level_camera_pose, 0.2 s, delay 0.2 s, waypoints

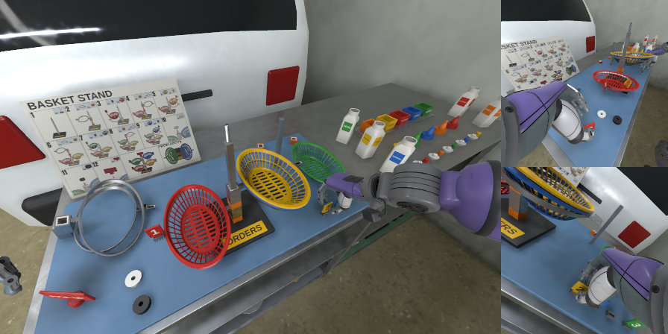R 218 440 308, -3 100 5, -45 -6 89, 19, tips 15 30 124, 23 64 125, 6 64 125, -10 40 66. L -367 326 58, 49 87 -7, -15 0 -99, 30, tips 15 -24 124, 23 -69 125, 6 -70 125, -10 -40 66. Base. Head -11 44. Camera 1273, 0 69 72, 100 0 0
R555610327497600505455494589019t500500500i500500500m500500500r500500500 L408582264549587493485500401030t500500500i500500500m500500500r500500500 B500500500 E500500

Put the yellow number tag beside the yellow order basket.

R555610327497600504455495589011t500505500i500496500m500495500 L408582264549587493486500401032t499500500i500499500m500501500 E499500
